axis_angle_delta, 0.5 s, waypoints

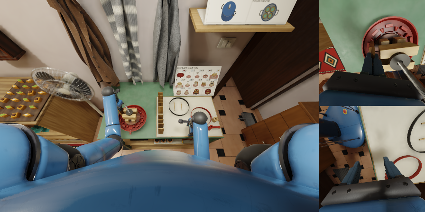R 321 -218 175, 0 0 -100, 100 -3 0, 67. L 499 321 169, 0 0 -100, -33 -94 0, 8. Base. Head 0 61. Camera 96 0 936, 49 0 -87, 0 -100 0

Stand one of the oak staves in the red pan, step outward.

right position: 0.0 0.0 0.0
left position: -0.1 -0.1 -0.1; gripper: 1.9
